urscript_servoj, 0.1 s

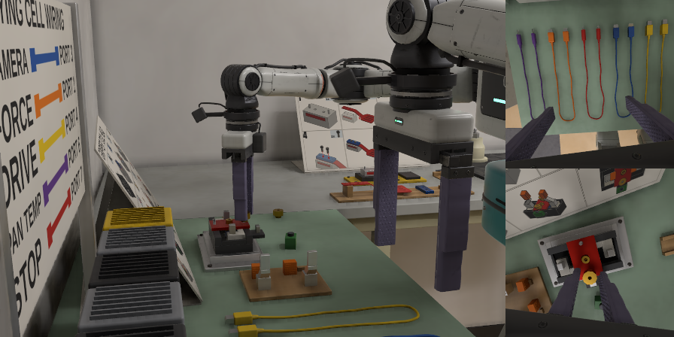R joints 84 45 -81 82 86 -95 55, 533 -283 83, 0 0 -100, -32 -95 0, 34. L joints 103 58 -84 120 -76 101 -107, 373 240 181, 0 0 -100, 17 -99 0, 128. Torso joints 332. Base. Camera 596 852 420, -7 -97 -21, -100 8 -2
servoj([1.4747, 0.7866, -1.4057, 1.4386, 1.4937, -1.6578, 0.9660]) # right
rq_move(188) # right
servoj([1.7942, 1.0201, -1.4714, 2.0988, -1.3211, 1.7563, -1.8626]) # left
rq_move(0) # left
set_torso([0.332])
set_base([0.000, 0.000, 0.0000])

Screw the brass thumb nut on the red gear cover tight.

servoj([1.4796, 0.7863, -1.4138, 1.4383, 1.4971, -1.6551, 0.4608]) # right
set_base([0.000, 0.000, 0.0001])
